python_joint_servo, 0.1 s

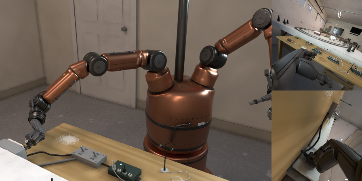R joints 68 60 -12 47 -89 -63 -17, 396 -769 806, 65 -64 -41, 70 71 0, 0, tips 18 37 68, 15 39 104, 5 37 62, -9 34 56. L joints 13 34 -6 114 100 52 -82, 522 116 936, 5 -94 -35, -100 -4 -3, 81, tips 13 10 103, 18 -89 104, 3 -89 105, -11 -90 102. Torso joints 26. Camera 1307 -566 1358, -91 22 -36, 23 97 0
right.servo_j([1.193, 1.056, -0.202, 0.825, -1.558, -1.099, -0.293])
right.gripper.move(0.000)
right.move_thumb(0.018, 0.037, 0.068)
right.move_index(0.015, 0.039, 0.104)
right.move_middle(0.005, 0.037, 0.062)
right.move_ring(-0.009, 0.034, 0.056)
left.servo_j([0.220, 0.593, -0.102, 1.995, 1.738, 0.911, -1.423])
left.gripper.move(0.081)
left.move_thumb(0.013, 0.010, 0.103)
left.move_index(0.018, -0.089, 0.104)
left.move_middle(0.003, -0.089, 0.105)
left.move_ring(-0.011, -0.090, 0.102)
torso.move(0.026)

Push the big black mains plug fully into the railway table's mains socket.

right.servo_j([1.194, 1.111, -0.211, 0.711, -1.566, -1.085, -0.231])
right.move_thumb(0.017, 0.037, 0.067)
right.move_index(0.014, 0.042, 0.105)
right.move_middle(0.005, 0.036, 0.063)
left.servo_j([0.215, 0.596, -0.100, 1.992, 1.742, 0.904, -1.423])
